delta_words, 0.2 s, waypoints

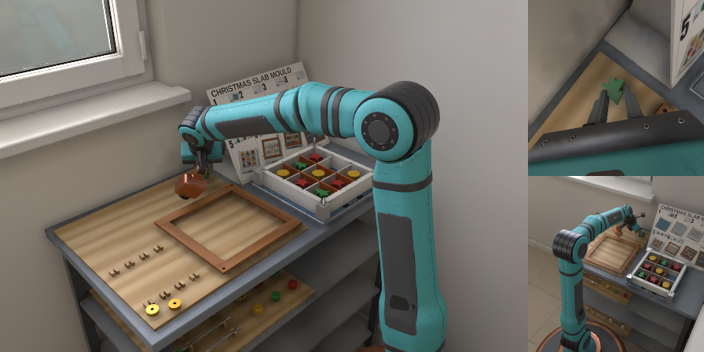R -174 693 1210, -5 86 51, 100 0 10, 27. Camera 753, 0 51 86, 100 -1 0

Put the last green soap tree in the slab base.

R right 31 up 19 near 56 cw 1 close 13
